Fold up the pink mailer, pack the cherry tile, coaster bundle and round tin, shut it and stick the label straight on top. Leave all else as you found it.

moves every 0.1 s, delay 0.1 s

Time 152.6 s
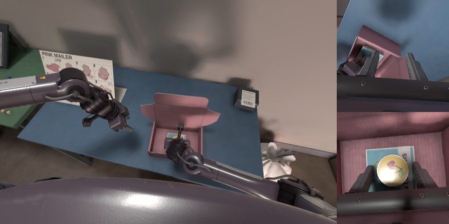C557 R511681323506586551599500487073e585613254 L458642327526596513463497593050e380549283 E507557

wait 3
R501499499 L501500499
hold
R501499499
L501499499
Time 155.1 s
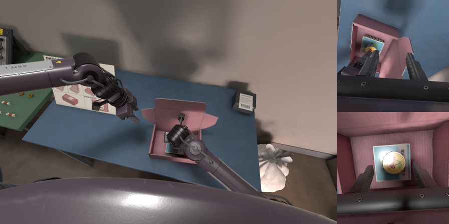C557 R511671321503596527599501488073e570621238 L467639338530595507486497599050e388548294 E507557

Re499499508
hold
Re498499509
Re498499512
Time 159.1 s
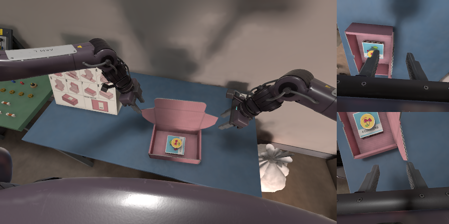C557 R558641331463592511527499596051e622561263 L469641348528596496512500599050e398547303 E507557

R505507515500488504500e489502519
hold
R500500499
hold
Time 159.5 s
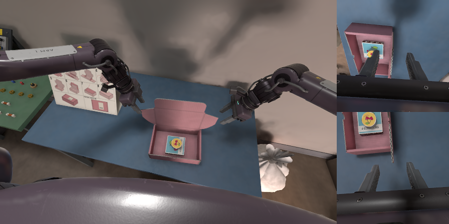C557 R559644336457590505513500599051e620561266 L469641348528596496513500599050e398547302 E507557

hold
hold
hold
R499500500 L499500500
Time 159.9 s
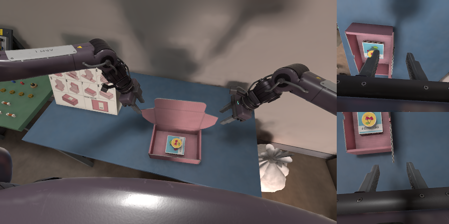C557 R559644336457590506514500599051e620561267 L469641348528596497512500599050e398547303 E507557

hold
R499499498
hold
hold
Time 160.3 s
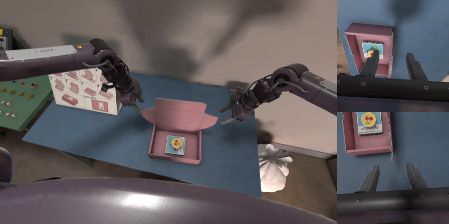C557 R559644336457590506514500599051e620561267 L469641348528596496513500599050e398547303 E507557

R496507499500500500480 L502508498500500500480
R493515500 L505516498
R491518500 L506519498
R492516500 L505518498
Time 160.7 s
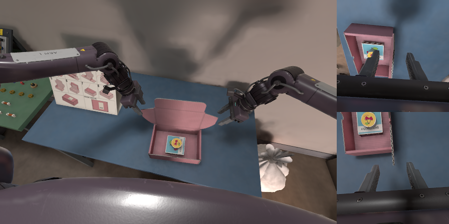C557 R557649337457590505513500599051e618564269 L470647348528596496513500599040e400550304 E507557

R495510499 L503510498
R498502498 L500502498
hold
R500499498500500500470 L499499498500500500470
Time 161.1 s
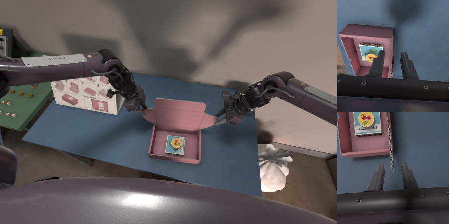C557 R555652336457590506513500599031e617565269 L471650347528596496513500599030e400551305 E507557

hold
hold
hold
hold
